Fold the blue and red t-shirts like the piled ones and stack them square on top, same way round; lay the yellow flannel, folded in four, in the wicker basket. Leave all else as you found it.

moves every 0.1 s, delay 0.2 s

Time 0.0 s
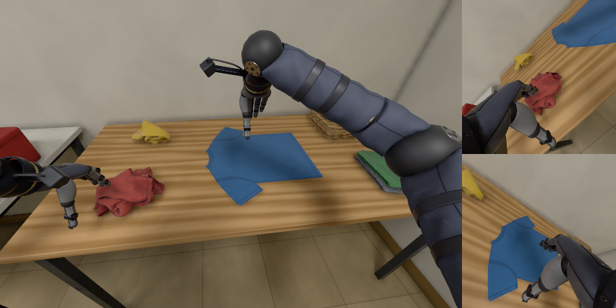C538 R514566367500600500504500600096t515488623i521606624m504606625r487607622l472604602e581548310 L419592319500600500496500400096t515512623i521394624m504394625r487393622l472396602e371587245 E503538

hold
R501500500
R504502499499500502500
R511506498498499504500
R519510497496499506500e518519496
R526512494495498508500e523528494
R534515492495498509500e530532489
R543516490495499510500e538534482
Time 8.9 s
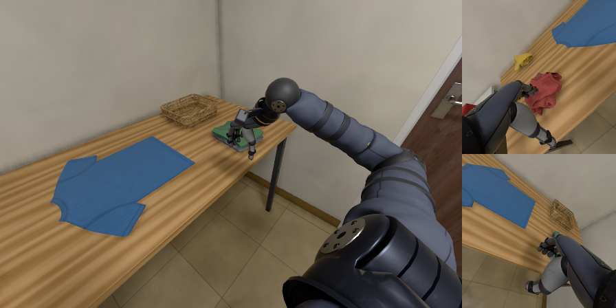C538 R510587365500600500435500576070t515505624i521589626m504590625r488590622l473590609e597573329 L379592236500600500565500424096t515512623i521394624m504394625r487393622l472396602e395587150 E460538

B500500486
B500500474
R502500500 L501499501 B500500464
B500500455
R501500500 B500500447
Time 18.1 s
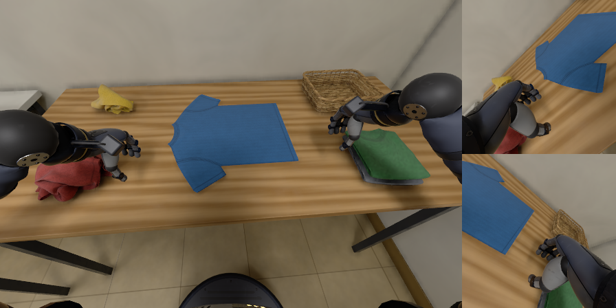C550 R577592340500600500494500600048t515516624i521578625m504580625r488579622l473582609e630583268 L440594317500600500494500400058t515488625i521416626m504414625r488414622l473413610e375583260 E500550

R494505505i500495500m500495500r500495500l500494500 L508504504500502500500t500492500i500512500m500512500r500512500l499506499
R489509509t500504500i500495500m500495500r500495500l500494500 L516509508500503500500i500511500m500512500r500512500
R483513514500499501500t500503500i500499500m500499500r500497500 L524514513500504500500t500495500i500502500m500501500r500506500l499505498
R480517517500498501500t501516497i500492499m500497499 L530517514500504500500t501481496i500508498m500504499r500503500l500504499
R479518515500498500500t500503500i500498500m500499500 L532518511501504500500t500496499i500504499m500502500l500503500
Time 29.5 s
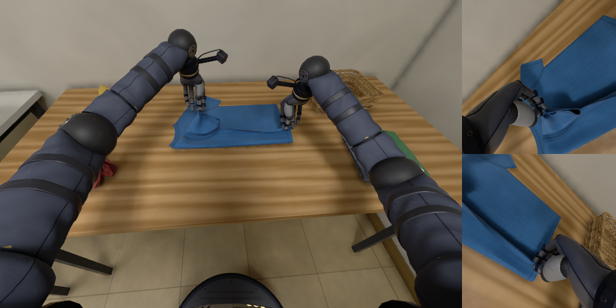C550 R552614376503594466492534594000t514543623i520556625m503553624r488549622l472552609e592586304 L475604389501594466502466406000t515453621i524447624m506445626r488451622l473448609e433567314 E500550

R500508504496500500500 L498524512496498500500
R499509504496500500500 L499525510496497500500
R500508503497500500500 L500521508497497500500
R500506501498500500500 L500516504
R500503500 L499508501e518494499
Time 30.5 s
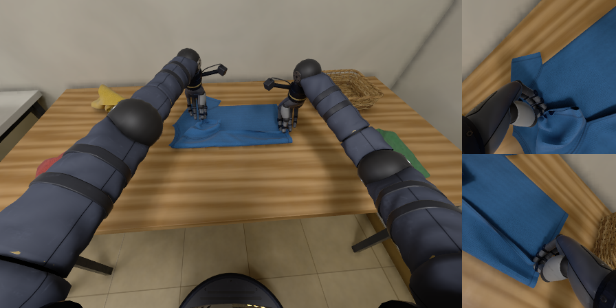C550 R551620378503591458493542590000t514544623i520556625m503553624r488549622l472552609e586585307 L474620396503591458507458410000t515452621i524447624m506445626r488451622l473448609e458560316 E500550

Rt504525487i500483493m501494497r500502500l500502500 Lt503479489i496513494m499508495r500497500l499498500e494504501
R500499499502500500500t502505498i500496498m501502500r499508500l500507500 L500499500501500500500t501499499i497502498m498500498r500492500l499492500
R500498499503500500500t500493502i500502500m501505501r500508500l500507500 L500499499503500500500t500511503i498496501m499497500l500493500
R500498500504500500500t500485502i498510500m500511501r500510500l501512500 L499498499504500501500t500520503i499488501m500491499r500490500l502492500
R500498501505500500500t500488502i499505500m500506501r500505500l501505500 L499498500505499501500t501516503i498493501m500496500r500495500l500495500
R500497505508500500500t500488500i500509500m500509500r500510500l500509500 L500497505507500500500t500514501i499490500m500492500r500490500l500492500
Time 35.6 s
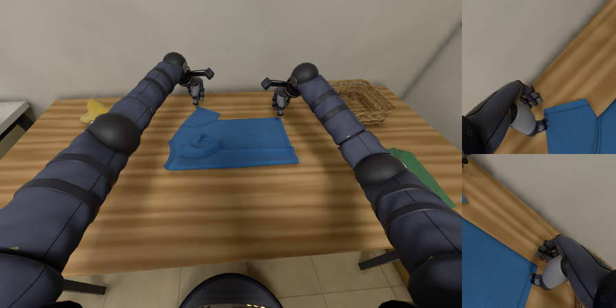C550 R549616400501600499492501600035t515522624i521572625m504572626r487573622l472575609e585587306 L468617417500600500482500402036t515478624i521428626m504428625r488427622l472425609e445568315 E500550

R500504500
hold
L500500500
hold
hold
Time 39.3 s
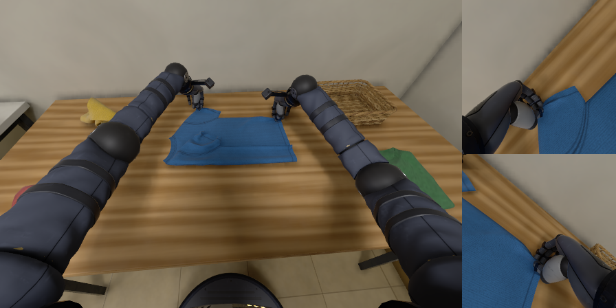C550 R549623397499600499492501600000t518546620i523561624m505559624r487558622l472560609e586591304 L468623414500600498482499402000t515452619i520440625m504442623r488444622l472442609e443573315 E500550

Rr500498500 Lt505476486r500501500
Li503524490m501509496r500502500l501501500
R502505500 Lt505475485l501502500
Rt505526485m501491496 Li501525490m501509496
Lt503475486r500501500
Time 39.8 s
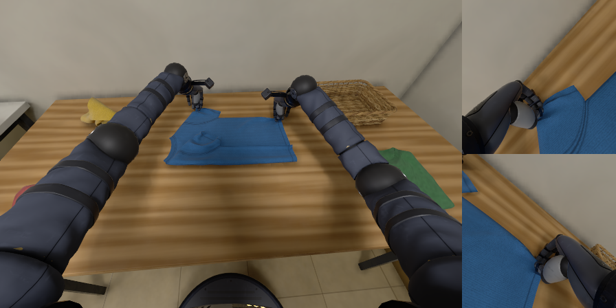C550 R549623397499600499492501600000t515546620i516560624m504558624r487555622l473557609e587592304 L468623414500600499482499402000t517452619i521440625m504444624r488447622l472444609e442573315 E500550

Ri504477491 Ll500501500
Rr500499500l500499500 Lt503474485i496524489m501509496r500502500l500501500
Rm500490496 Ll500502500
Li496525489
Rt505527484
Rr500499500 Lt504474484
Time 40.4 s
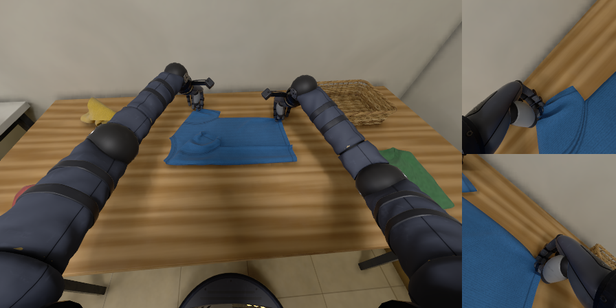C550 R549622397499600499492501600000t515546620i516560625m504557624r487554622l472556609e587592304 L468622414500600498482498402000t516451620i521441626m504445624r488449622l473447609e442573315 E500550

Li496526488m501510495r500501500
hold
Ri503477491m501490496
hold
Rt504528484i501476490l500499500
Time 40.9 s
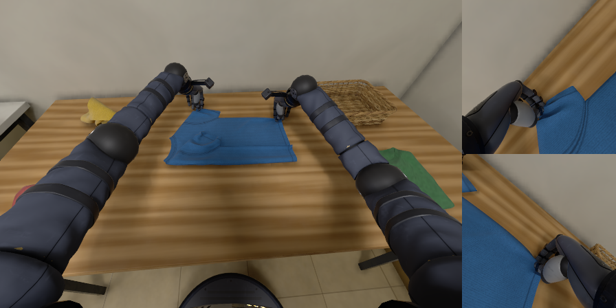C550 R549622397499600499492501600000t515546620i517560625m504557624r487553622l472556609e587592304 L468622414500600498482499402000t516451620i523441626m504445624r488450622l473448609e442573315 E500550

Rt503528484m500490495r500499500
Rt504526485i494480491m500489495l500498500
Ri495479491
Rr500499500
Rt505526484i496478490l500499500
Rt505527484r500499500
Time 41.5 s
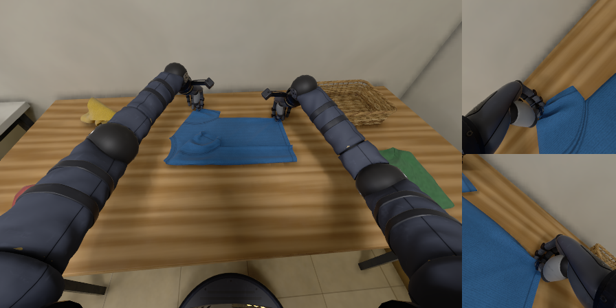C550 R549622397499600499492501600000t515549620i524557625m503557625r487552622l472554609e587592304 L468622414500600498482499402000t516451620i523441626m504445624r488450622l473448609e442573315 E500550

Ri496477490
Rm502488495
Ri498476489r500499500l500499500
Rt506528483
Rm502487494r500499500
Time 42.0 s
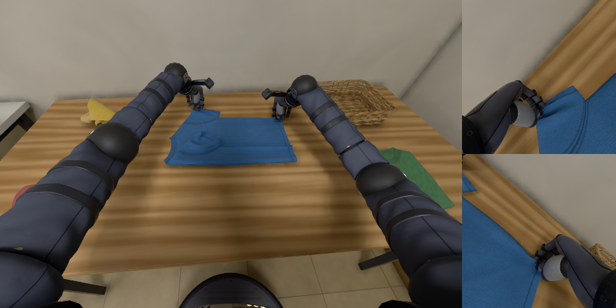C550 R549622397499600499492501600000t515548620i523557626m503556625r487551622l472553609e587592304 L468622414500600498482499402000t516451620i523441626m504445624r488450622l473448609e442573315 E500550

hold
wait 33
R501504500500500499500 L500499499500500500500
R501501499501500499500 L500491497501499500500
R501497498503501499500 L500480495503498500500l500501500
R501494496504501499500l500499500 L501472491504498500500
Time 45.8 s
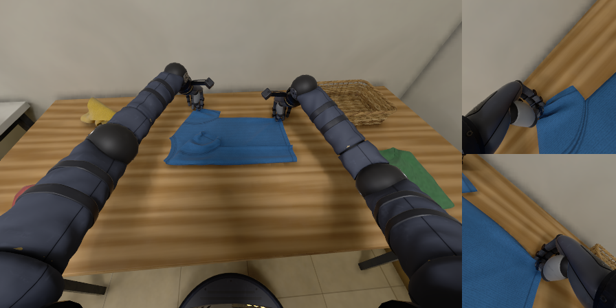C550 R549622397499600499492501600000t514549620i521557626m503556626r487550622l472552609e587592304 L468622414500600499482499402000t516451620i523441626m504445624r488450622l473448609e441574314 E500550

R501491495505500499500 L502470487503498500500
R500490495504500500500 L502472485503498499500
R500492494504500501500 L502475482503498499500
R501493493504500500500 L502478478503499499500
R501493492503500500500r500499500 L502480475502499500500
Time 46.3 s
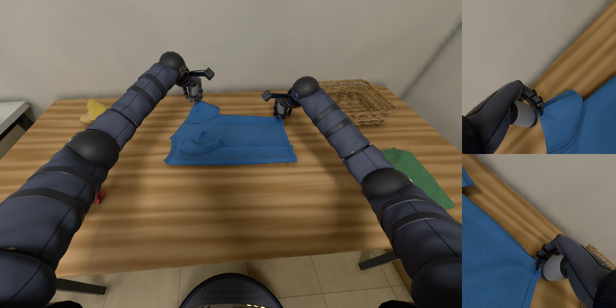C550 R549619395500600506492494600000t514549620i521558626m503557626r487550622l472551609e590593301 L468609408500600505486505401000t516451620i523441626m504445624r488450622l473449609e429576311 E500550

R501494491503500501500 L502483474502498500500
R501495491503500500500 L503485473502498499500
R501495491503500500500 L503487471502498499500e482503492
R501495491503500500500 L503488470502498500500e483502492
R501497490503500500500 L503491469502499500500e485504492
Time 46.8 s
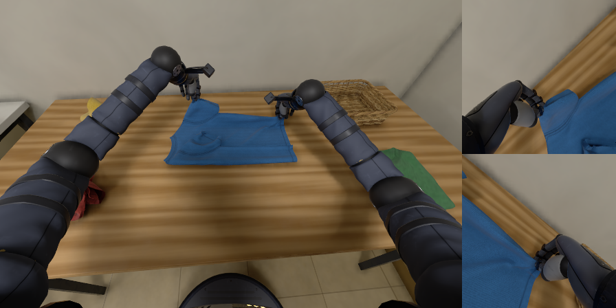C550 R549616391500599512492488599000t514549620i521558626m503557626r487549622l472551609e594596297 L470599395501599510489510401000t516451620i523441626m504445624r488450622l473449609e418580307 E500550

R501498490503500501500 L504494469502499500500
R501499490503500501500 L503497469502498500500
R501499490503500500500 L503500469502498500500
R500500490503499500500 L504503468502498499500
R501501490503500500500 L503505468502498499500
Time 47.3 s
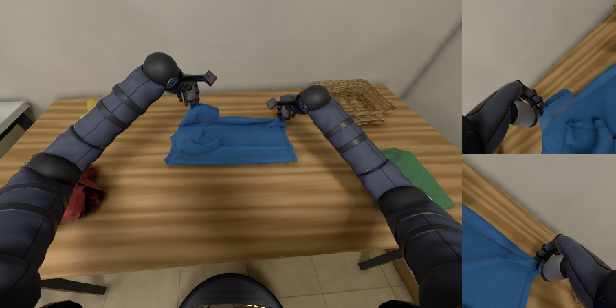C550 R550614386499598518493482598000t514549620i521558626m503557626r487549622l472551609e599598293 L471594379501599516492516402000t516451620i523441626m504445624r488450622l473449609e410582302 E500550

R502501490504500500500 L503506469502499500500
R501502490504500500500 L503508471502499500500
R501502491503500501500 L504511472502498500500
R501504492503500501500 L503515473502498500500e492509489
R501505492504500500500 L502518476502498500500m500511495
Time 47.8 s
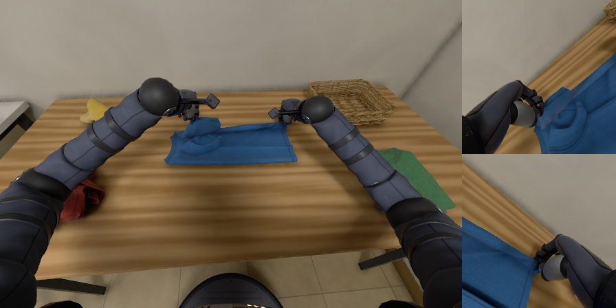C550 R550614381499597525492475597000t514549620i521558626m503557626r487549622l472551609e602601288 L473597363501598520496520402000t516451620i523441626m504445624r488450622l473449609e405588296 E500550

R500505494503500500500 L502516481502498500500
R500504496502500500500 L502513487502499500500
R501502498 L501507494t504473484
R500501499 L500503498
Li497527488
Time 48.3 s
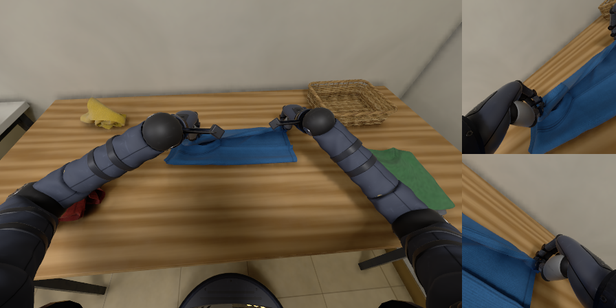C550 R551616378498595530493470595000t514549620i521558626m503556626r487549622l472551609e605604283 L475605351501597525499525403000t516451620i522441626m503445625r488450622l473449609e402594291 E500550

Lt505473483r500501500
hold
L500499500m502511495l500501500
hold
Li497528487
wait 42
R500501499 L500504499500499500500
R500502499501500500500 L500509497
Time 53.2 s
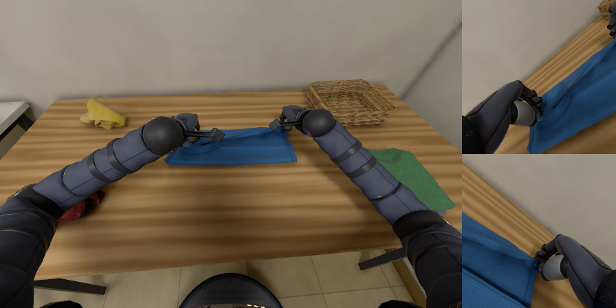C550 R551616377498595530493470595000t514549620i521558626m503556626r487549622l472551609e605604283 L475605351500597525499525403000t516450620i522441627m504445625r488451622l473450609e402594290 E500550

R500503498502500501500 L500514496500499500500
R500503497502500501500 L500517495500498500500
R500504497502499500500 L501518495499498501500
R500505498502499500500i498475489 L501517495
R500504498 L500514496500499500500
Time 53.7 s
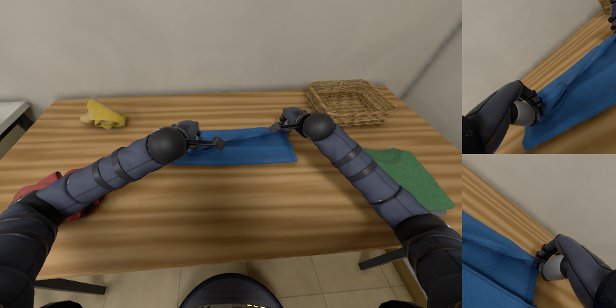C550 R551618377498595532493467594000t514549620i521558626m503556626r487549622l472551609e606605281 L475612349500597525501525403000t516450620i522441627m504445625r488451622l473450609e402597288 E500550

R500502499 L500510497
Rt506529482i497475488 L500505498500499500500
hold
hold
hold
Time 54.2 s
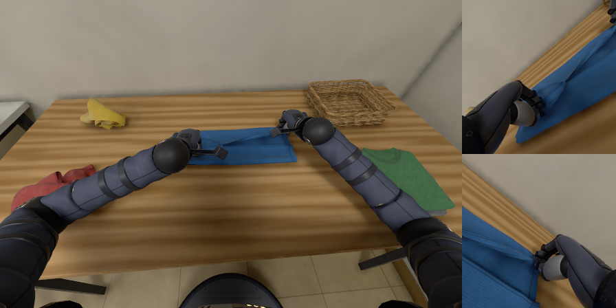C550 R551619376497594534492466594000t514548621i522557626m503556626r487549622l472551609e606606279 L475617347499597524503524403000t516450620i522441627m504445625r488451622l473450609e403600286 E500550

L500500500
hold
Lm501511494
Rt505520489i498481491m501490495r500502500l500502500 Lt503481490i498522491m501508496r500498500l500498500
Rt503503499i499491496m501496497r500506500l500505500 Lt501498499i499511496m501502498r500494500l500495500
Rt502490503i501499499m501500499r500508500l500506500 Lt499511504i498503499m500498500r500492500l500494500
Rt503487504l500506500 Lt498513504i495501499m500498500l500495500
Rt503487504m501499499l500504500 Lt499514503i497502498l500495500
